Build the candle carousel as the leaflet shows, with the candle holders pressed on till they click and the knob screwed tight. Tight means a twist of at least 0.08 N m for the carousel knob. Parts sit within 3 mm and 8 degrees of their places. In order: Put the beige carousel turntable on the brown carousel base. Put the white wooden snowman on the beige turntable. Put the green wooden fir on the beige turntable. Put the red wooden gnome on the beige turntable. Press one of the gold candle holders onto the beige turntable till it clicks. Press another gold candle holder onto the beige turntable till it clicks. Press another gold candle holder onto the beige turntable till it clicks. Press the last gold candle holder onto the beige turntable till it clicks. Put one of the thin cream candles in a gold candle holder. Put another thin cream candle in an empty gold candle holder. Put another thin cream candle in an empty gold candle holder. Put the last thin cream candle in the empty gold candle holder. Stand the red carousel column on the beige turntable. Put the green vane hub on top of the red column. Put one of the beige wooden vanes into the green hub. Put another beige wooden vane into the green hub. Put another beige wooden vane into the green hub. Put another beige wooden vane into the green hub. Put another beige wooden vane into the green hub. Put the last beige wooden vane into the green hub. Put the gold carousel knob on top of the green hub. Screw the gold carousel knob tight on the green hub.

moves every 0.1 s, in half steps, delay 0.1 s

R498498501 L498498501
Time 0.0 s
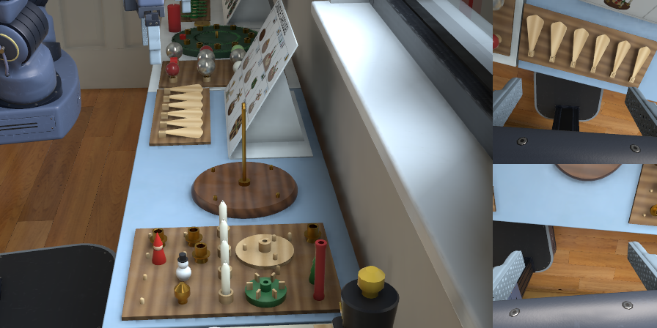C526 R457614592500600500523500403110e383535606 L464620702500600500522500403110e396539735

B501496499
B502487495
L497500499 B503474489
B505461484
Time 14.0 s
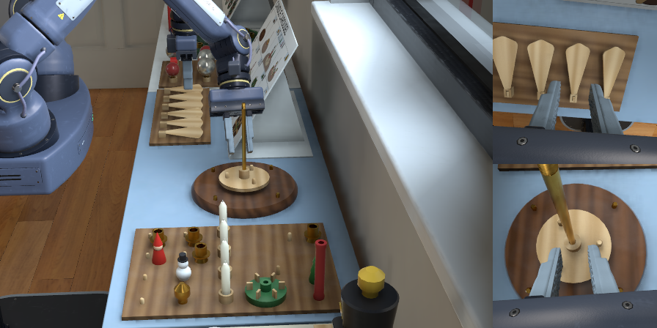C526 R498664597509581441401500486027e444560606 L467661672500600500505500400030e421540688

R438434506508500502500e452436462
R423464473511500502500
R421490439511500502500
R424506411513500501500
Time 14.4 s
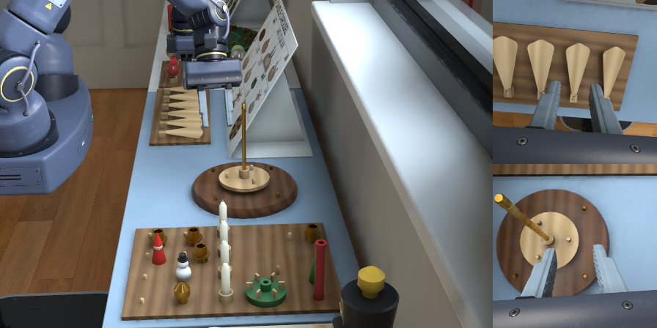C526 R483655593508585447401500485038e433547596 L467661672500600500505500400030e421540688

R441514393511498502500
R457516380509500504500
R471514376507500503500
R483512373506500501500
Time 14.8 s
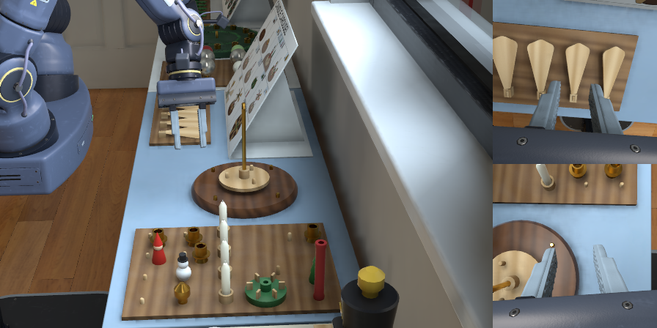C526 R474658570507588453401500484038e429541582 L467661672500600500505500400030e421540688

R491510371504500500500
R499510372503500501500e504500431
R502512373503500501500e509506433
R506514371
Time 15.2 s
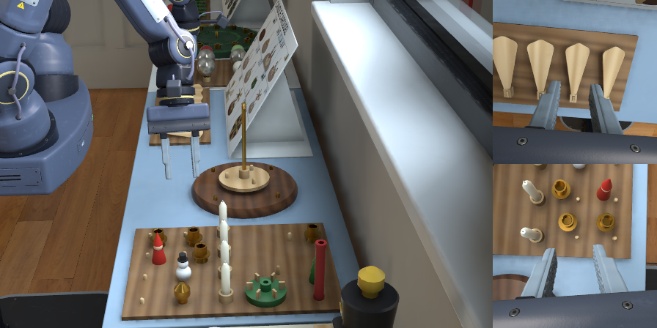C526 R473661543507590456401500484038e430540567 L467661672500600500505500400030e421541688

R507518377502500499500
R505524381502500499500
R505528395
R504534417500500500500
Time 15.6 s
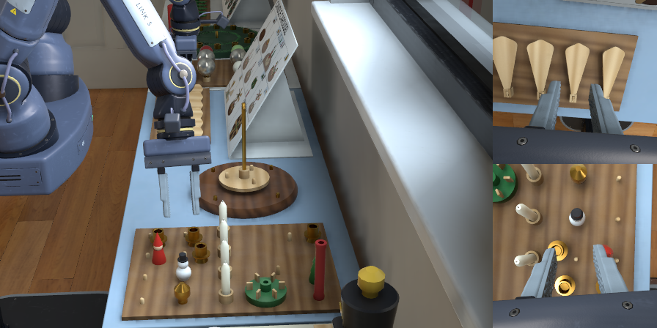C526 R475666519507590458401500484038e434544557 L467660672500600500505500400030e421540688

R504534443
R501528468
R500516488502500499500
hold
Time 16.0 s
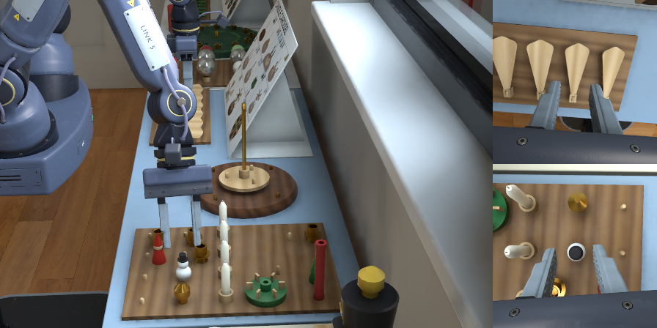C526 R475672510506591458401500485038e440549553 L467661672500600500505500400030e421540688

hold
hold
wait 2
R500498500
hold
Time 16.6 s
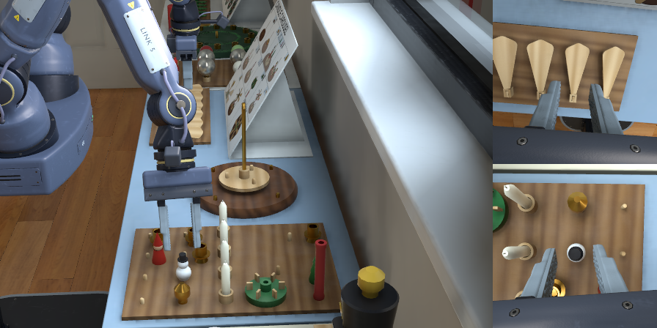C526 R475672510507591459401500485038e440549553 L467660672500600500505500400030e421540688

hold
hold
R497516502
R497534502
R497540502
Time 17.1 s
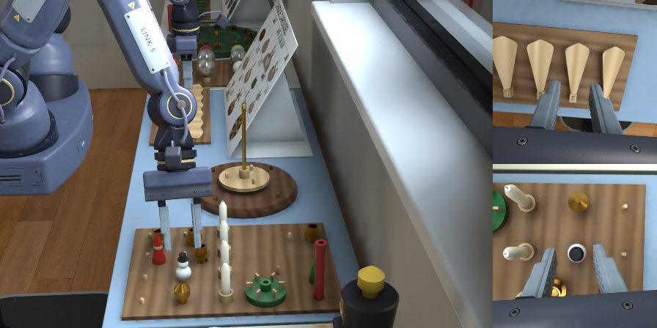C526 R475674510506591459401500485038e443552554 L467660672500600500505500400030e421540688

R498532501
R498518501
hold
hold
